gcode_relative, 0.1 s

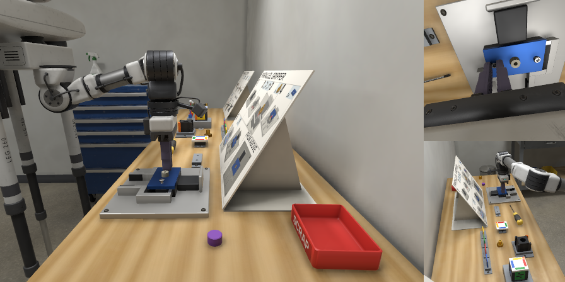R 733 -258 853, 0 0 -100, 23 -97 0, 9. Base. Camera 937 -767 1065, -18 94 -28, 98 18 -1

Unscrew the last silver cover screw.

G91 G1 X0.1 Y-0.4 Z0.1 A0.3 B0.1 C12.6 S0.0
